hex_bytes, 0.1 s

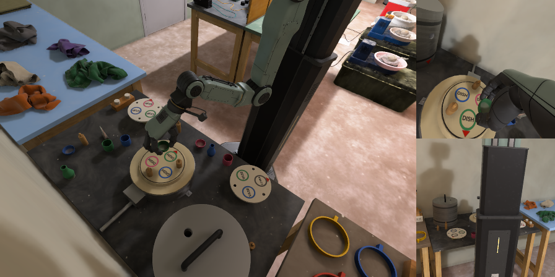R -118 657 480, -1 100 0, -83 -1 -56, 34, tips 20 26 149, 31 76 150, 8 84 150, -13 52 68. Base. Camera 816, 6 78 63, 100 -8 0

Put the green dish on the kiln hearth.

8347BD8428038037DCD49800800800800800800800800800800800800800800800
